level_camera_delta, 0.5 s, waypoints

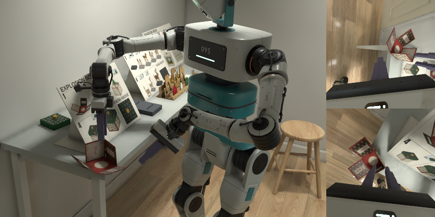R -215 691 1346, 0 100 0, 6 0 100, 34. L -56 760 1284, -64 76 9, -76 -65 10, 0. Base. Camera 802, 1 39 92, 100 -3 0

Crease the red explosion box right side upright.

R521502491502569499500
